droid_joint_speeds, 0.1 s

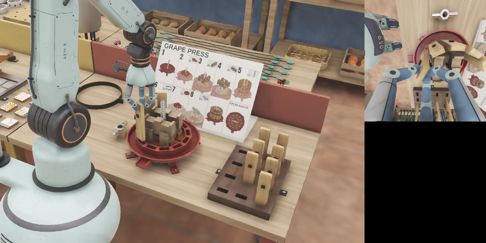R joints 11 -2 135 2 42 17, 291 -55 221, -2 1 -100, 87 -49 -2, 7, tips 0 -19 146, 7 5 143, -3 5 145. Torso joints 291. Base. Camera -660 -647 946, 74 35 -58, 44 -90 2

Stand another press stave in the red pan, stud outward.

[0.00, 0.00, 0.00, 0.00, 0.00, 0.00, 0.94, 0.000, 0.000, 0.000, 0.000, 0.000, 0.000, 0.000, 0.000, 0.000, 0.000, 0.000, 0.000, 0.00]
